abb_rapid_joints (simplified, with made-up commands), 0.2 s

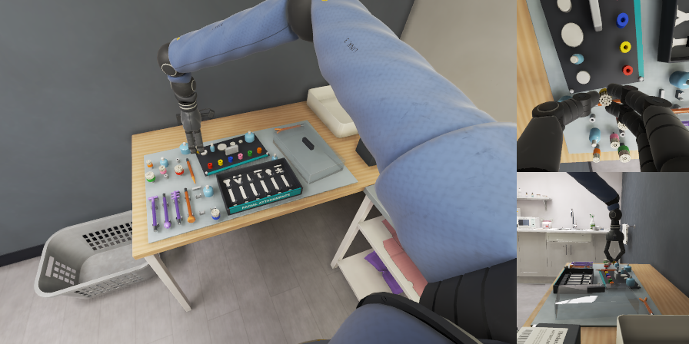R joints 100 16 -122 73 -64 17 -20, 925 -96 102, 1 1 -100, -98 20 -1, 8, tips 0 -16 176, 15 15 178, -15 15 178. Torso joints 701. Camera 133 -34 756, 63 -26 -73, -38 -93 0
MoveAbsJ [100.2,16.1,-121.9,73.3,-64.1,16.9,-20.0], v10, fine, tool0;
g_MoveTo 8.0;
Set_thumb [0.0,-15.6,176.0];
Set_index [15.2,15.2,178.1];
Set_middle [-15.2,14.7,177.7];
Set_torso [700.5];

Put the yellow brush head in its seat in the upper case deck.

MoveAbsJ [101.4,21.3,-122.5,80.1,-63.8,14.9,-18.6], v300, fine, tool0;
g_MoveTo 0.0;
Set_thumb [0.0,-11.3,174.3];
Set_index [15.2,11.0,176.9];
Set_middle [-15.2,10.7,176.7];
Set_torso [702.0];
